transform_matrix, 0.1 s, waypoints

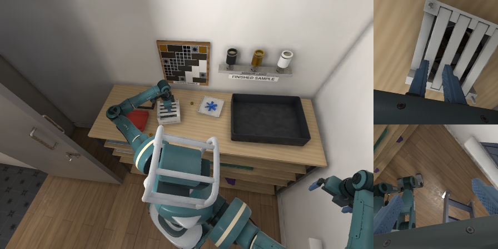R 362 -442 283, 0 0 -100, 0 -100 0, 110. L 365 454 113, 0 1 -100, 62 78 1, 23. Base. Camera -67 -175 1055, 37 41 -84, 66 -75 -7
right matrix: 1.000 -0.001 0.000 0.362 -0.001 -1.000 -0.001 -0.442 0.000 0.001 -1.000 0.283; gripper: 0.110
left matrix: -0.784 0.620 0.004 0.365 0.620 0.784 0.014 0.454 0.005 0.013 -1.000 0.113; gripper: 0.023
base: 0.000 0.000 0.000

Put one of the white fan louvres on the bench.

right matrix: 1.000 -0.001 0.000 0.361 -0.001 -1.000 0.000 -0.441 0.000 0.000 -1.000 0.283
left matrix: -0.734 0.679 -0.004 0.364 0.679 0.734 0.003 0.441 0.005 0.000 -1.000 0.101
